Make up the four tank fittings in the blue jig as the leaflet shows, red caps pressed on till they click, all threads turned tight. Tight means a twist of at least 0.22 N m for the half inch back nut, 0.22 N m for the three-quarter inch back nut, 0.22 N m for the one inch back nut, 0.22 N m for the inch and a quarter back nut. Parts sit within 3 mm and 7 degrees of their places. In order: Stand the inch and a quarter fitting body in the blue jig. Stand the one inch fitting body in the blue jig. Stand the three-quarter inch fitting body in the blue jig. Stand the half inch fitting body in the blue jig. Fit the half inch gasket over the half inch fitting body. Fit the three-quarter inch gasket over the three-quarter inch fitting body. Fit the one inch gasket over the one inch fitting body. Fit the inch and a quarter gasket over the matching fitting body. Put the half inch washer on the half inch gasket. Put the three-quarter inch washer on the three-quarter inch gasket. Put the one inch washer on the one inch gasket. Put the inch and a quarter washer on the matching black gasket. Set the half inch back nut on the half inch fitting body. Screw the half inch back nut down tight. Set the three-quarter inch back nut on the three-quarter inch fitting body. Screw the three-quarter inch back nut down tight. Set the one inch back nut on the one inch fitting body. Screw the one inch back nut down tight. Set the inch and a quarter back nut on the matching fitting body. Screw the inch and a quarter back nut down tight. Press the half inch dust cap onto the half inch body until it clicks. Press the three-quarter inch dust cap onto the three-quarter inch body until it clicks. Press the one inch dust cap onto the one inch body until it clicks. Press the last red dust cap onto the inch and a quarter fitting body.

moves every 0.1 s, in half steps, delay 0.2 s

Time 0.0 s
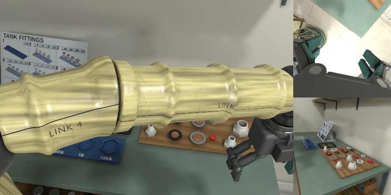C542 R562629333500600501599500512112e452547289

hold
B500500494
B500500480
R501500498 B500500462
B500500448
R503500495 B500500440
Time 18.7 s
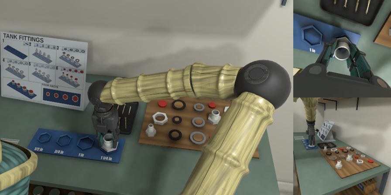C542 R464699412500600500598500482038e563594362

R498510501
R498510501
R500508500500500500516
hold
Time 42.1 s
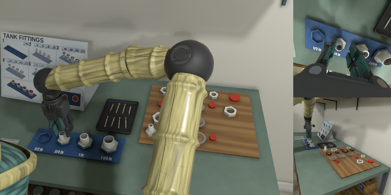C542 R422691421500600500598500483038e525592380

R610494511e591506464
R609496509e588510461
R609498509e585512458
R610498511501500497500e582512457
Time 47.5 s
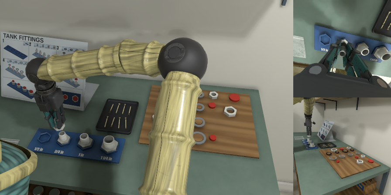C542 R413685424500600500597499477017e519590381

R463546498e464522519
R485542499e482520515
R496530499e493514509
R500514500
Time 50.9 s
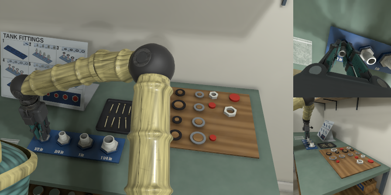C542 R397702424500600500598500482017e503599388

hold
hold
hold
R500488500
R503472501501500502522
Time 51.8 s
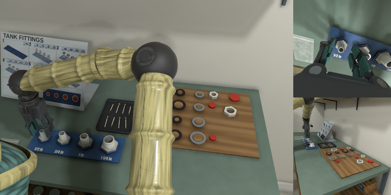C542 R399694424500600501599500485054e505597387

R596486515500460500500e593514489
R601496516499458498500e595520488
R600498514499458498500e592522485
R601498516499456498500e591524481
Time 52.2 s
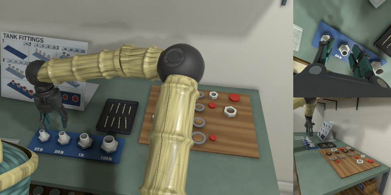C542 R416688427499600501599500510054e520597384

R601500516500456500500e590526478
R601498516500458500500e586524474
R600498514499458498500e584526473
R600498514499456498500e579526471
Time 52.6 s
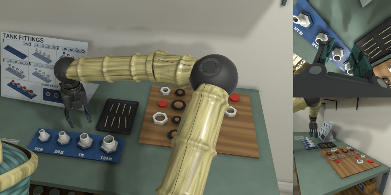C542 R438688430499600500591500542054e541602380

R599500517499456498500e576526468
R599498517499456498500e574526464
R600498514501456497500e572528463
R600498514502458499500e569528461
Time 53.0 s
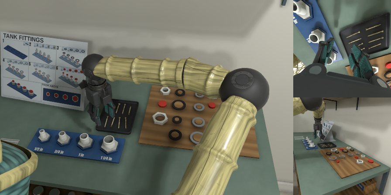C542 R460688433500600500572500569054e559608373

R601500516500460500500e565526461
R601502516499460498500e560528460
R601506516499464498500e556528460
R603510515499468498500e553528458
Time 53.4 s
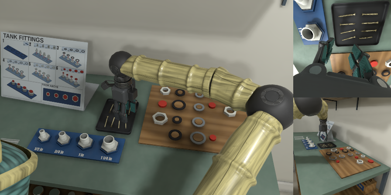C542 R482688437499600500547500588054e575614365

R603516517501474497500e551528459
R603522515502478499500e548530460
R603526515500482500500e544530462
R601530516499488498500e540530463
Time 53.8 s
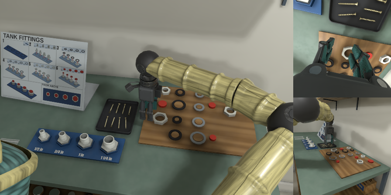C542 R505691440500600500526500596054e587620355

R592530515499492498500e533526467
R576528512e527524474
R554520509
R532512506502500499500
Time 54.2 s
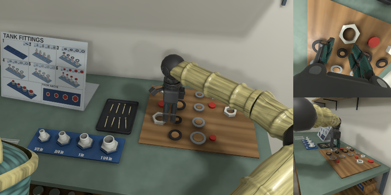C542 R526697443500600500518500598054e596627347

R513504502
hold
hold
hold
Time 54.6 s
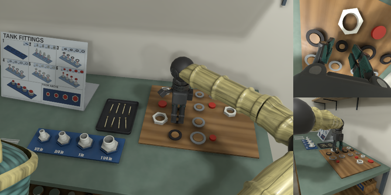C542 R532700444500600500517500598054e599630344

hold
hold
hold
R498498501
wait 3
R497512499
R497522499
R497526499
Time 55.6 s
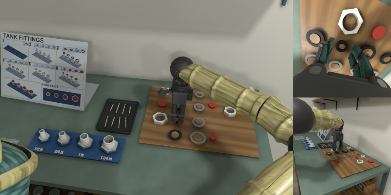C542 R532700444500600500517500598054e598629344

R496524499
R496514499
R497504499
hold
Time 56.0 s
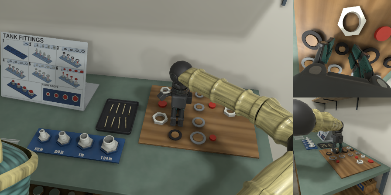C542 R532705444500600500517500598054e598631345

R499500498500500500481
hold
hold
hold
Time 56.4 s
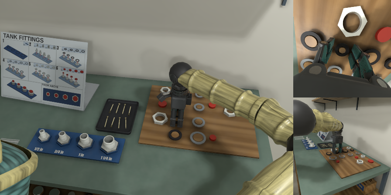C542 R532706444500600500517500598054e598631345

hold
hold
R500478500
R500458500e497490499
R497454499e497490499
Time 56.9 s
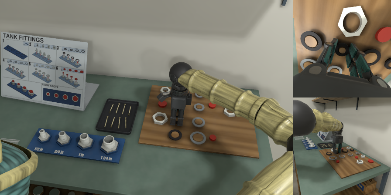C542 R532706444500600500517500598036e598631345

R498468501
R501484502
R500494500
hold
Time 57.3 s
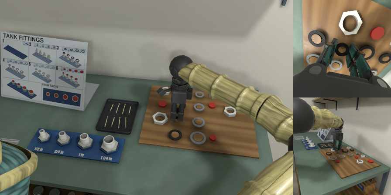C542 R532698444500600500517500598036e598629344

hold
hold
R491500499499502498500
R480498496499506498500
R462496494500512500500
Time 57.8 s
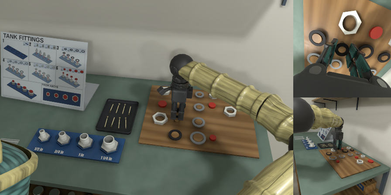C542 R532697444500600500517500598036e598628344

R446496491500518500500e485492518
R428496489500522500500e478488527
R415494487500528500500e471482531
R404492485500532500500e464478536
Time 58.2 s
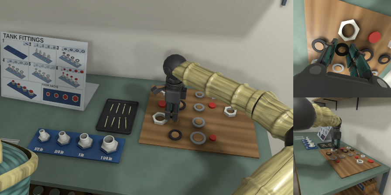C542 R524696443500600500526500597036e596626347

R399492482498532501500e459478540
R399492482499534503500e453474542
R397494483501534502500e452474540
R399494484500534500500e447474542
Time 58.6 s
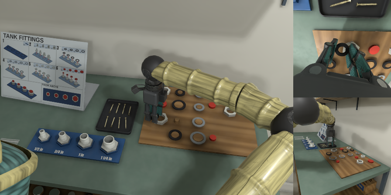C542 R505695440501600500547500588036e588622355

R399494484500534500500e443474543
R397492485501534502500e440474542
R397492483501534502500e436474541
R399492482500534500500e433474540
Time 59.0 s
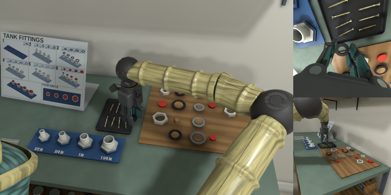C542 R483694436501600500568499573036e576616364

R399494484500534500500e430474537
R399494484499534503500e428474536
R399494482499532503500e424472532
R399492482501532502500e422474531
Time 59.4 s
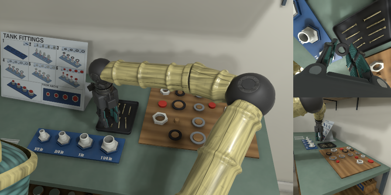C542 R460692433501600500585499553036e561610373

R399494484500534500500e419478530
R399494484500534500500e416478527
R399496484500534500500e413478524
R399498482501534502500e412480522
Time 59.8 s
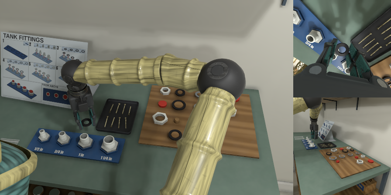C542 R438691429501600500595500530036e543604380

R399498484501534502500e413482517
R403500483500532500500e412484515
R410500485500530500500e417488512
R426504487501524502500e433492508
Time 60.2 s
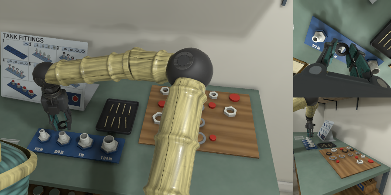C542 R416690426501600500600499505036e524600385

R444510490501518502500e447498506
R466514495501512502500e466502505
R482516498501506502500e483506506
hold
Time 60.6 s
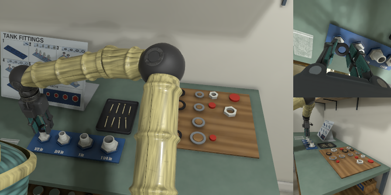C542 R400691423501600500599499486036e508598387

R499504498
hold
hold
hold
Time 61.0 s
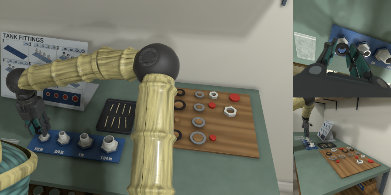C542 R397694423500600500599500483036e506598388

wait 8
R502500499
hold
hold
hold
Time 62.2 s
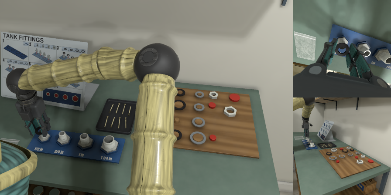C542 R398694423500600500599500483036e506598388

R499504504
R499506509500502500500
hold
R500502500
hold
